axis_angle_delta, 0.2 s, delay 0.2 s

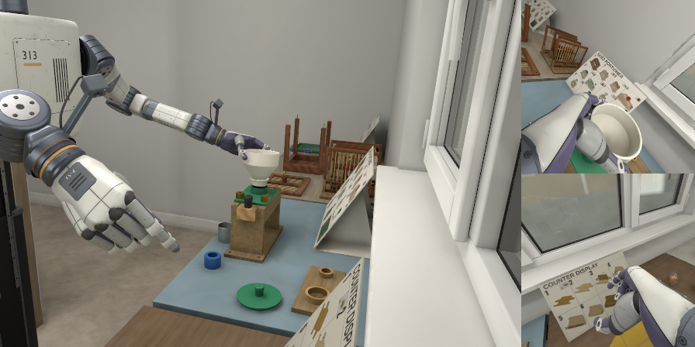R 567 -311 355, 50 50 -71, 71 -70 0, 40, tips 15 9 124, 15 85 125, 6 44 74, -10 40 66, -22 39 59. L 491 451 277, 78 -50 -38, -51 -86 9, 96, tips 15 18 120, 21 -105 124, 4 -102 125, -12 -99 121, -28 -99 105. Base. Camera 818 -763 585, -25 93 -28, 96 27 5

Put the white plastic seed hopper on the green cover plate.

right position: 0.0 -0.1 0.0; gripper: 4.0; thumb: 0.0 0.0 0.0; index: 0.0 0.0 0.0; middle: 0.0 0.0 0.0; ring: 0.0 0.0 0.0; little: 0.0 0.0 0.0
left position: 0.1 0.0 -0.5; rotation: 1.00 -0.04 0.01 1.3; gripper: 9.0; thumb: 0.0 -0.6 0.2; index: 0.0 0.4 0.1; middle: 0.0 0.8 0.0; ring: 0.0 -0.1 0.0; little: 0.0 0.0 0.0
base: 0.0 0.0 0.0
